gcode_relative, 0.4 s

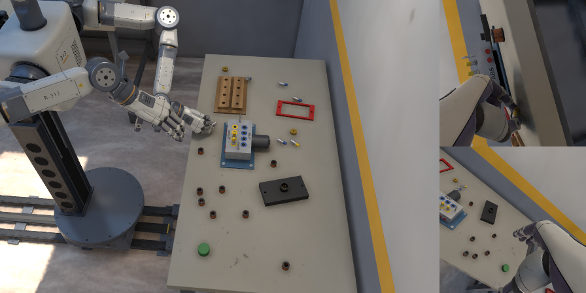R 487 -320 372, 0 0 -100, 100 0 0, 96, tips 15 -12 123, 21 106 124, 4 106 125, -13 107 122, -28 104 102. L 583 36 11, 63 54 -56, -65 76 0, 0, tips 15 -37 123, 16 -59 124, 7 -45 63, -10 -42 56, -22 -42 51. Base. Camera 704 -996 1144, -5 63 -77, 100 8 0

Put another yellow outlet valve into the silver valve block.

T2 G91 G1 X0.6 Y0.3 Z28.9 A-7.3 B1.5 C-0.6 S0.0
T2 M100 (thumb) -1.0 4.1 2.3
T2 M100 (index) -0.9 -4.4 2.0
T2 M100 (ring) 0.0 -0.9 -0.6
